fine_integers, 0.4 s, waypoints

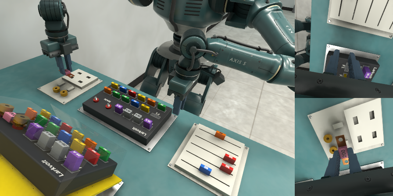R 446 -275 897, 0 0 -100, -100 7 0, 19. L 380 169 890, 1 0 -100, 100 0 1, 22. Base. Camera 815 303 1265, -68 -39 -61, -54 84 7
44623,-27499,89652,21354,-23007,-9,1878,38026,16931,89001,22208,22156,75,2182,0,0,0

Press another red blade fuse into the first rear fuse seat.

46330,-11724,89798,21991,-22393,58,0,41565,32297,88831,22217,22158,93,2182,-1,-2,-1
